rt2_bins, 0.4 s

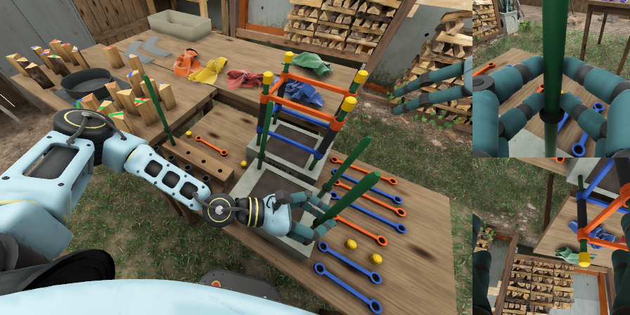R 479 -298 426, 50 -7 -87, 2 100 -7, 112, tips 19 -66 131, 19 66 131, -19 66 131, -19 -66 131. L 290 -140 247, 15 -98 -11, -99 -15 1, 10, tips 18 15 130, 19 -12 130, -19 -12 131, -19 14 130. Base. Camera 126 14 632, 59 12 -80, 20 -98 0

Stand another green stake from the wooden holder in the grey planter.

0 128 128 128 128 128 128 0 128 128 128 128 128 128 128 128 128 128 128 128 128 128 124 128 128 128 255 128 128 128 128 128 128 128 128 128 128 128 128 128 128 128
